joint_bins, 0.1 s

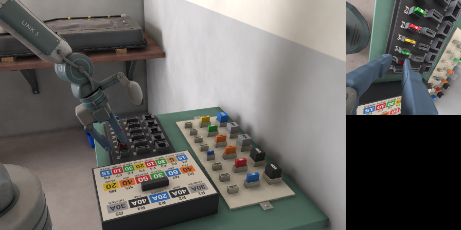R joints -22 -4 145 -15 18 116, 381 121 863, 38 7 -92, 91 17 39, 28. Torso joints 20. Base. Camera 450 -643 1336, 10 88 -46, 99 -11 0

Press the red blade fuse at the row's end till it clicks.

128 128 128 128 128 128 80 128 128 128 128
